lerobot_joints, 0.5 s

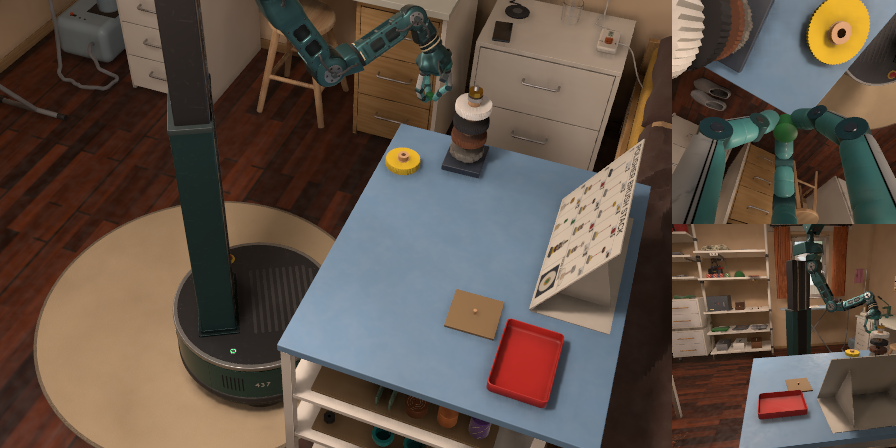R joints -19 23 91 -28 -84 -139, 537 104 174, 0 0 -100, -89 45 0, 14, tips 0 -14 152, 14 8 151, -13 8 151. Torso joints 763. Base. Camera 2 -1736 1545, 10 70 -70, 99 -14 1
{"j1.pos": -19.1, "j2.pos": 22.6, "j3.pos": 91.0, "j4.pos": -27.6, "j5.pos": -84.2, "j6.pos": -139.1, "grip.pos": 9, "thumb_x.pos": 0.0, "thumb_y.pos": -14.0, "thumb_z.pos": 151.7, "index_x.pos": 14.2, "index_y.pos": 8.2, "index_z.pos": 151.5, "middle_x.pos": -13.3, "middle_y.pos": 7.7, "middle_z.pos": 151.2, "t1.pos": 762.8, "forward.pos": 0.0, "left.pos": 0.0, "turn_left.pos": 0.0}

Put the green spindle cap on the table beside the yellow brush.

{"j1.pos": -22.3, "j2.pos": 19.5, "j3.pos": 69.9, "j4.pos": -33.6, "j5.pos": -66.0, "j6.pos": -120.8, "grip.pos": 17, "thumb_x.pos": 0.0, "thumb_y.pos": 14.6, "thumb_z.pos": 132.9, "index_x.pos": -20.8, "index_y.pos": -12.8, "index_z.pos": 121.5, "middle_x.pos": 20.5, "middle_y.pos": -11.2, "middle_z.pos": 122.5, "t1.pos": 762.8, "forward.pos": -0.1, "left.pos": 0.0, "turn_left.pos": 0.0}
